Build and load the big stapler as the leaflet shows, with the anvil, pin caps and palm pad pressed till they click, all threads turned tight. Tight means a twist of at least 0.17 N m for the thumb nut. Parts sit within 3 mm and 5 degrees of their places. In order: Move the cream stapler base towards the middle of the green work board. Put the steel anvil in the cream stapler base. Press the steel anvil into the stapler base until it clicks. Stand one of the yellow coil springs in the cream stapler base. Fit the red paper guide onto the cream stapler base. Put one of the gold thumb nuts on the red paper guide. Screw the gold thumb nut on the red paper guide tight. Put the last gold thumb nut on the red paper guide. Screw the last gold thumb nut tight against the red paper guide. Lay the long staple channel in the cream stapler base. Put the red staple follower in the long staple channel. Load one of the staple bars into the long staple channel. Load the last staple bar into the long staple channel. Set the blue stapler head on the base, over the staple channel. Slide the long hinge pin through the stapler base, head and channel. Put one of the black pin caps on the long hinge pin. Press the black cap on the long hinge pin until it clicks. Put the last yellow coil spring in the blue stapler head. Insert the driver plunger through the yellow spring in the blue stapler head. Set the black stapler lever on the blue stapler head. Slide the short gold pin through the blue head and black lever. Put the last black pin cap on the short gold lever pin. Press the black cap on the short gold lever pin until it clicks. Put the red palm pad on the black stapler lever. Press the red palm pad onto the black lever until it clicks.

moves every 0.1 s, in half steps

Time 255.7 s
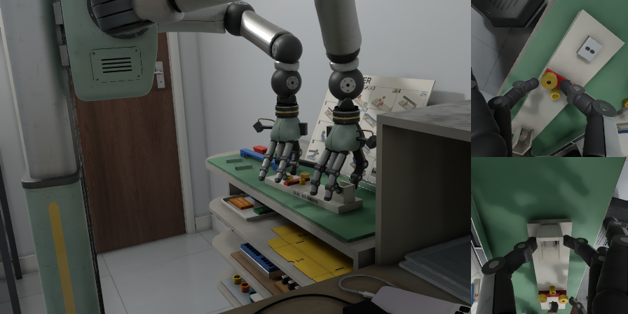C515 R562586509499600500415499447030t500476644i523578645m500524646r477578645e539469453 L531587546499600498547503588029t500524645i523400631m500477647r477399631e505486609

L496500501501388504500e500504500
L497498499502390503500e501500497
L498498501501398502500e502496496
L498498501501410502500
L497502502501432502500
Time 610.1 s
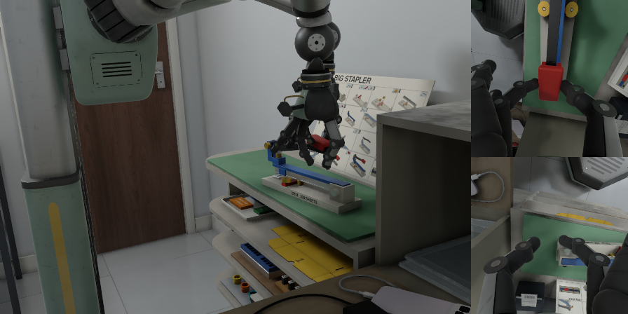C515 R541562482500600500436500577025t500478645i523603629m500521647r477602629e523457419 L548561526494600497587507549026t500523644i523422645m500479646r477421645e508463583

L496500505
L497502507
L494502506
L496502505
hold
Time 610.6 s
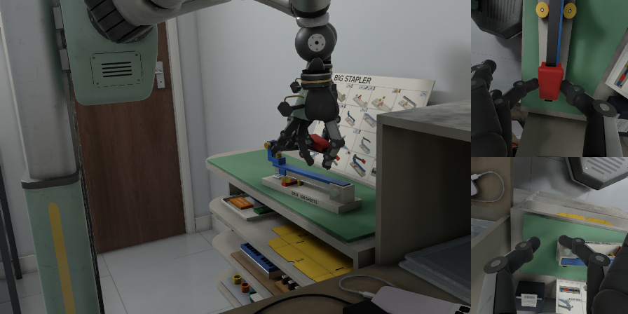C515 R541562482500600500436500577025t500478645i523603629m500521647r477602629e523457419 L548561527495600498587505549026t500523644i523422645m500479646r477421645e508462584

L497502502
hold
hold
L497496502
L497492502
L497488502
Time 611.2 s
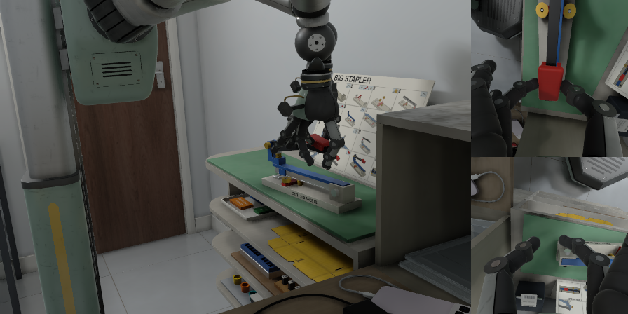C515 R541562482500600500436500577025t500478645i523603629m500521647r477602629e523457419 L548560527495600498587505549026t500523644i523422645m500479646r477421645e508462584

L497486502500502500500
L497486499
L497488499
hold
hold
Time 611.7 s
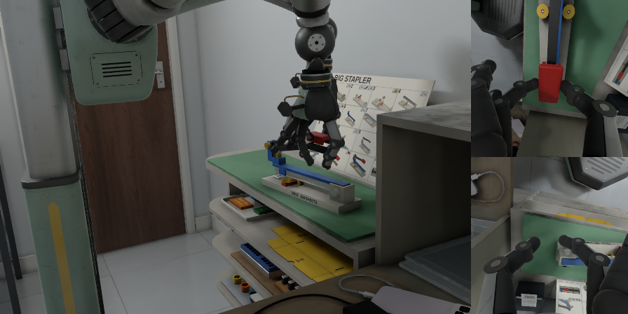C515 R541562482500600500436500577025t500478645i523603629m500521647r477602629e523457419 L548558527495600498587505548026t500523644i523422645m500479646r477421645e508461584

hold
L501500502496498505500
L504500502493498512500
L506502501489500517500
L506504501489500519500
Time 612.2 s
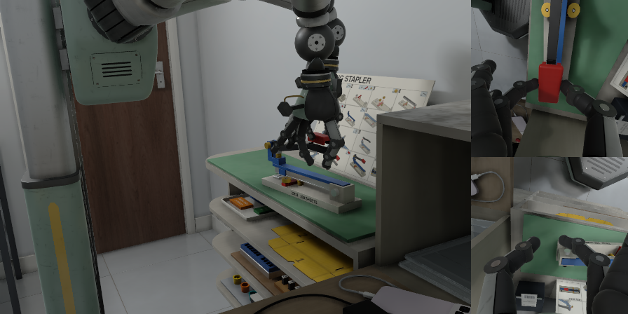C515 R541562482500600500436500577025t500478645i523603629m500521647r477602629e523457419 L549558527487599493586514548026t500523644i523422645m500479646r477421645e508463583

L504504502489498517500
L504502502493498512500
L499500503496500505500
hold
hold
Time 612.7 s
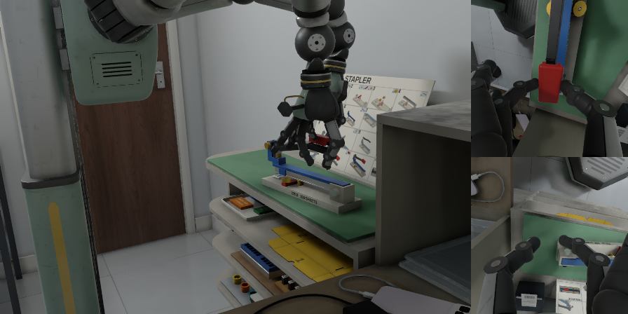C515 R541562482500600500436500577025t500478645i523603629m500521647r477602629e523457419 L550559527478597488584525548026t500523644i523422645m500479646r477421645e509466581

L497498502500500500500
hold
hold
L498496501
L498494501498498501500
L497496502
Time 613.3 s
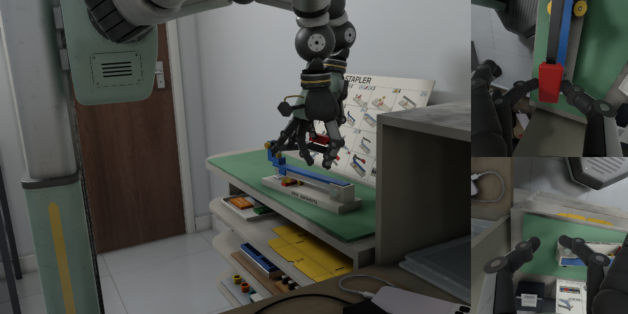C515 R541562482500600500436500577025t500478645i523603629m500521647r477602629e523457419 L550559527478597487584526548026t500523644i523422645m500479646r477421645e509466581

L497500502
L497502502
L497504502
hold
L497502502
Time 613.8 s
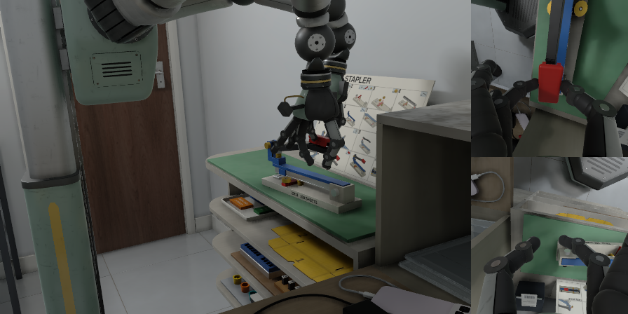C515 R541562482500600500436500577025t500478645i523603629m500521647r477602629e523457419 L550560527478597487584526548026t500523644i523422645m500479646r477421645e509466581

L496500501
hold
L493498500
L492498498
L492500498503500493500
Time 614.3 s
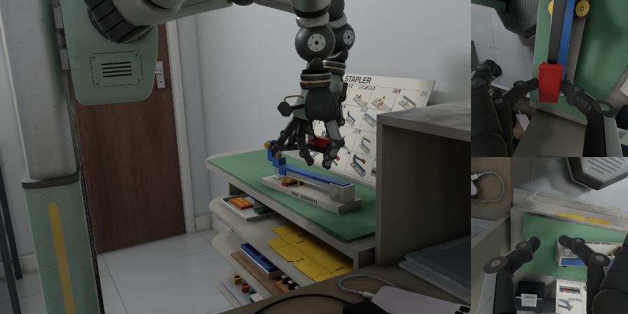C515 R541562482500600500436500577025t500478645i523603629m500521647r477602629e523457419 L549560527478597487584525549026t500523644i523422645m500479646r477421645e509466582

L493500500507500488500
L493500500509502484500
L492500498509502484500
L492500498509500484500
L494500502507500486500
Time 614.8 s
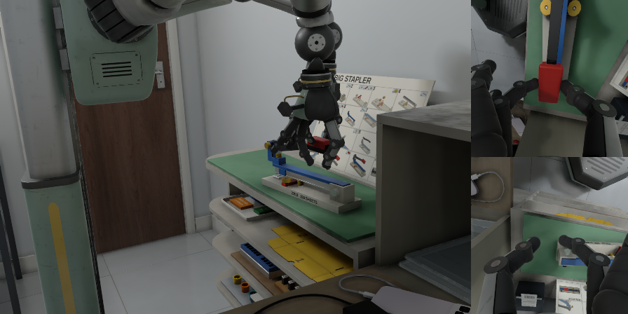C515 R541562482500600500436500577025t500478645i523603629m500521647r477602629e523457419 L548561526492600495586509549026t500523644i523422645m500479646r477421645e508464584

L495500503504500492500
L496500505
L496500505
L497500507
L496500505
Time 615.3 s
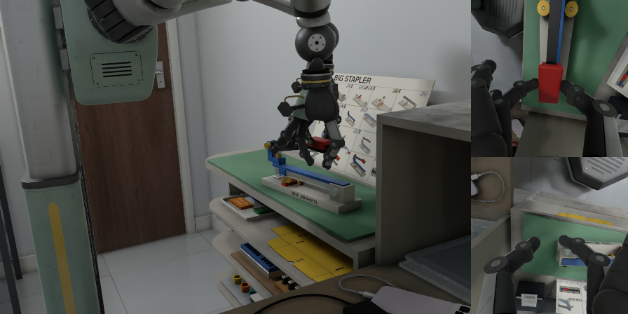C515 R541562482500600500436500577025t500478645i523603629m500521647r477602629e523457419 L548561527494600496587507549026t500523644i523422645m500479646r477421645e508463584

L496502505
hold
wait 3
L496500505
L499500506
L499502506
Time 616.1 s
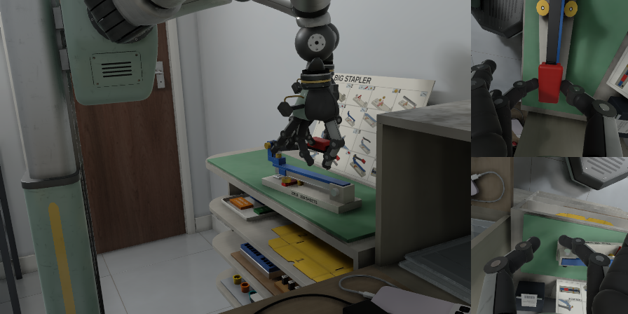C515 R541562482500600500436500577025t500478645i523603629m500521647r477602629e523457419 L549561527494600496587507549026t500523644i523422645m500479646r477421645e508464584

L499502506
L499502506
hold
L496500505
hold
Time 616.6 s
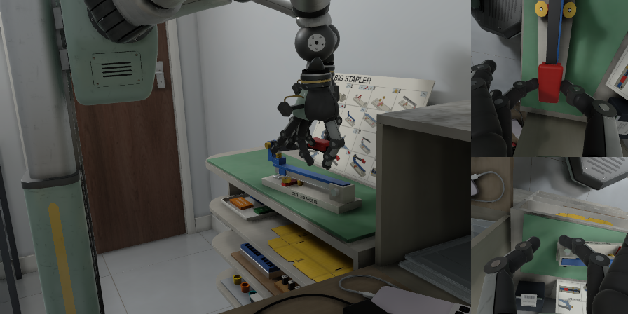C515 R541562483500600500436500577025t500478645i523603629m500521647r477602629e523457419 L549562528494600497587507550026t500523644i523422645m500479646r477421645e508464584

hold
hold
Lt500493498m500511497
Lt500499500m500501500
Lt500501500m500499500
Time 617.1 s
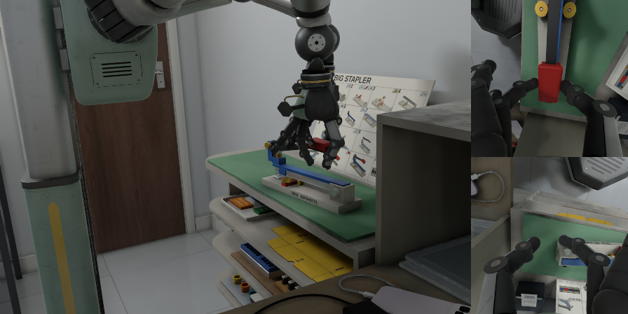C515 R541562482500600500436500577025t500478645i523603629m500521647r477602629e523457419 L549562528494600497587507550028t500524644i523422645m500477647r477421645e508464584

hold
Lt500501500
Lt500501500m500500499
Lt500503500m500498500
Lt500503500m500498500
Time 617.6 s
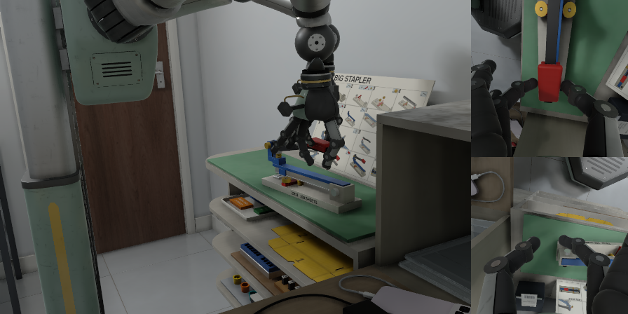C515 R541562482500600500436500577025t500478645i523603629m500521647r477602629e523457419 L549562527494600497587507549033t500526645i523422645m500476646r477421645e508464584

L497492502502500499500
L497486502503498501500t500501500i500497499m500499500r500497499
L497482499504496499500i500488494m500499500r500488494
L497480499504496499500i500486492m500499500r500484491
L496484498504498499500t500501500i500486492m500499500r500487491
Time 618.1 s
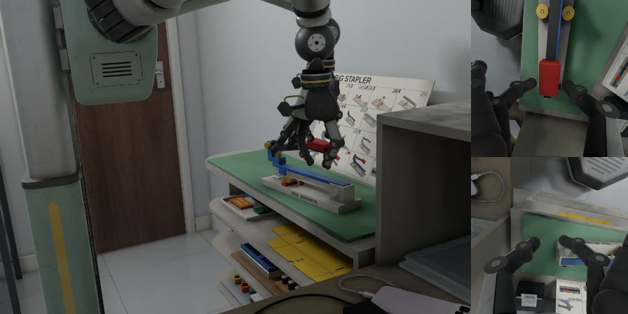C515 R541562482500600500436500577025t500478645i523603629m500521647r477602629e523457419 L549558527494600500585505552036t500528645i523411639m500474646r477409638e508462582

L495488496i500487491m500499500r500489492
L496492498501500502500i500490492r500491493
hold
Li500496496r500496497
Li500494494
Lt500499500i500495495m500501500r500499499
Lt500496500m500505500
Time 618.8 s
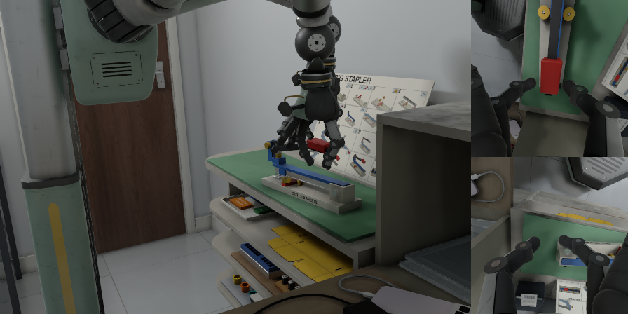C515 R541562482500600500436500577025t500478645i523603629m500521647r477602629e523457419 L549557527493600501585505552037t500528645i523402633m500473646r477398630e508461581

L497500499
Lt500496500m500505500
L497500499t500496500m500505500
Lt500496500m500505500
L497500502t500496500m500505500
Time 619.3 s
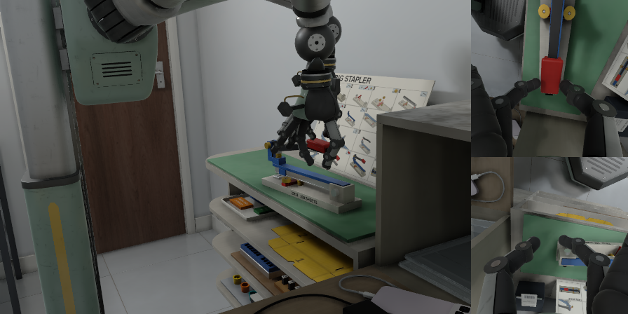C515 R541562482500600500436500577025t500478645i523603629m500521647r477602629e523457419 L549558526493600501585505552024t500523645i523402633m500481646r477399631e508461580

L497502499t500496500m500505500
Lt500496500m500505500
Lt500496500m500505500
Lt500496500m500505500
L497500499t500496500m500505500
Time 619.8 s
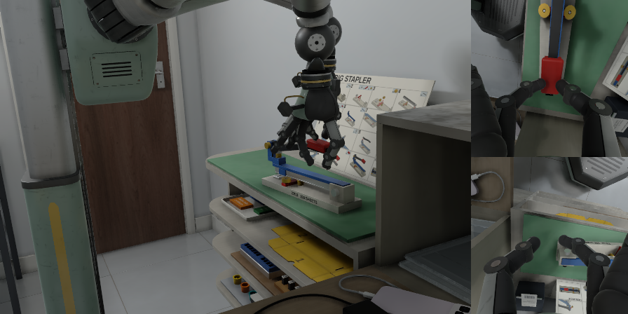C515 R541562482500600500436500577025t500478645i523603629m500521647r477602629e523457419 L549558526493600501585505552012t500517644i523402633m500488647r477399631e508462580

Lt500496500m500505500
L496502501t500496500m500505500
L497504502t500496500m500505500
L497506502t500496501
L497506502t500496501
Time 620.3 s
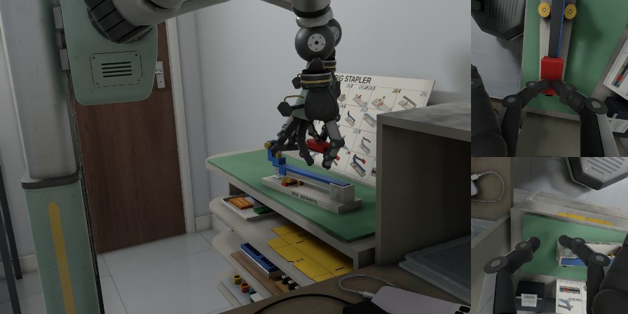C515 R541562482500600500436500577025t500478645i523603629m500521647r477602629e523457419 L549559526493600501585505552001t500512644i523402633m500494647r477399631e508462580

L497508502t500496501
L497510502t500495500
L497512502t500493497i500496497m500512495r500499499
Rr500501499 L497514502t500480489i500499499m500531480r500501501
L494514502t500470480i500502502m500545463r500505504
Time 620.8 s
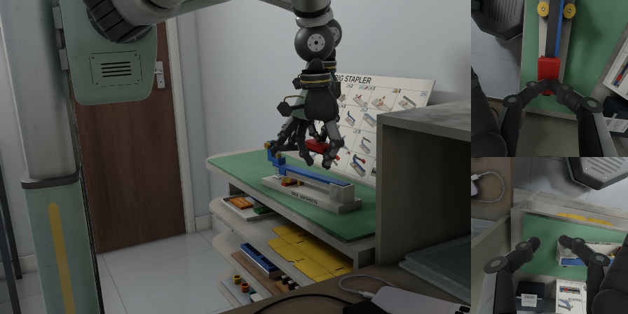C515 R541562482500600500436500577025t500478645i523603629m500521647r477602630e523457419 L549559526494600501585505552000t500507644i523400632m500496646r477399631e508463579

Lt500468477i500506505m500546458r500507506
Li500506505m500546459r500507506
Lt500470479i500506505r500506505
Li500506504r500505504
Lr500504502
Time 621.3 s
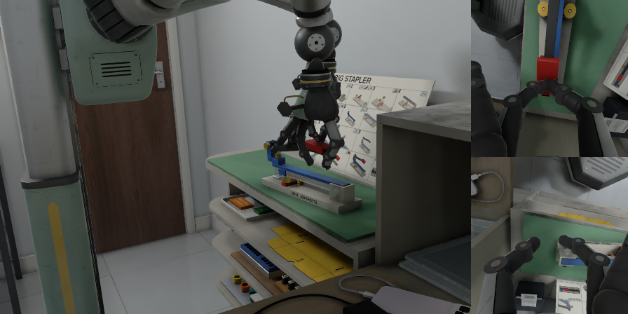C515 R541562482500600500436500577025t500478645i523603629m500521647r477603629e523458419 L549559526494600501585505552000t500506643i523407637m500496646r477408638e508463579

L497506502i500503502
L497500502i500504503
L496500501i500504503
L496502498i500502501
L498502497i500499499r500496497
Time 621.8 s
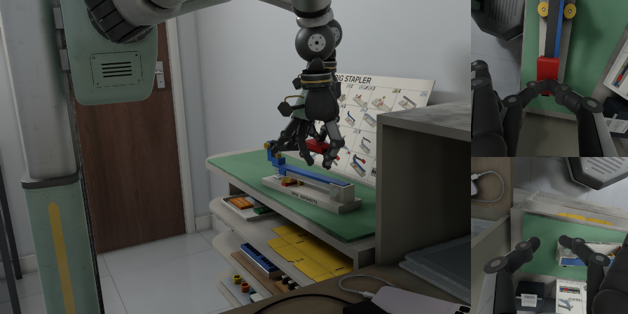C515 R541562482500600500436500577025t500478645i523603629m500521647r477603629e523458419 L549559526493600501585505552000t500506643i523414642m500496646r477416643e508463579

L499500496
L499502496
L499502496
L501500497
L501502497
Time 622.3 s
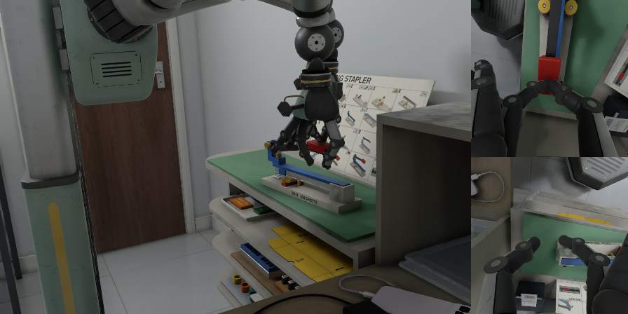C515 R541562482500600500436500577025t500478645i523603629m500521647r477603629e523457419 L550559524493600501585505552000t500506643i523416643m500496646r477416643e508463577

L499502498
L496504501
L496504501
L497506502
L497508502
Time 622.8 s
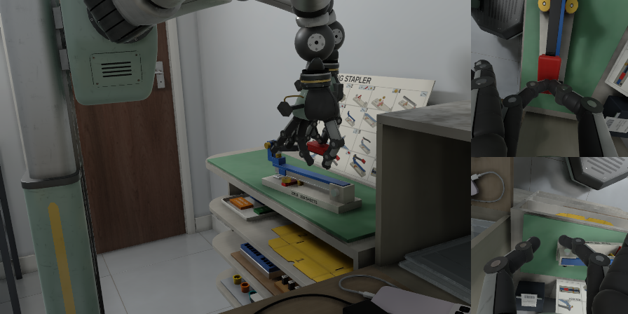C515 R541562482500600500436500577025t500478645i523603629m500521647r477603629e523457419 L550560524493600501585505552000t500506643i523416643m500496646r477416643e508464577

L497508502
L497510502
L497510502
L497510502
hold
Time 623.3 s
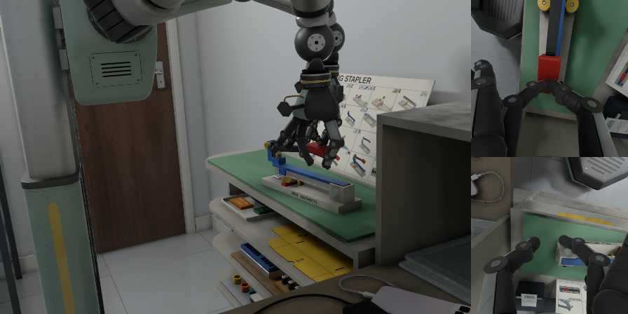C515 R541562482500600500436500577025t500478645i523603629m500521647r477603629e523457419 L550561524493600501585505552000t500506643i523416643m500496646r477416643e508464577

hold
L497510502
L498512504
L498514504
L495516503
L495518503
L495518503
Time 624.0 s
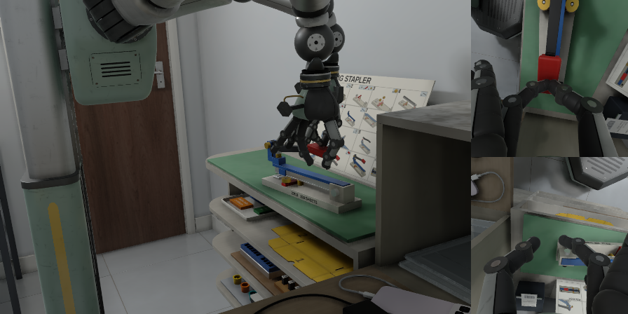C515 R541562482500600500436500577025t500478645i523603629m500521647r477603629e523457419 L550562524493600501585505552000t500506643i523416643m500496646r477416643e508465576

hold
hold
L498512504
L498508504
L495504503
L495500503
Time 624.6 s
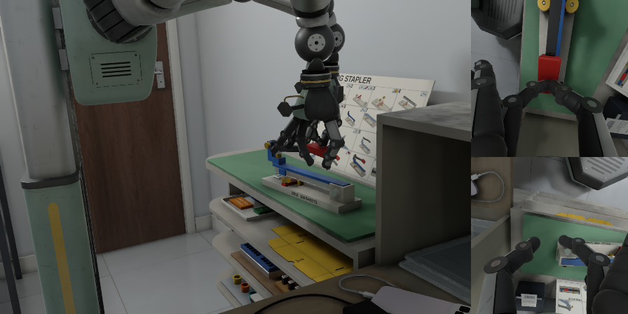C515 R541562482500600500436500577025t500478645i523603629m500521647r477603629e523458419 L550561524493600501585505552000t500506643i523416643m500496646r477416643e508465576

L498500504
L501504504
hold
L501506504
L502506506
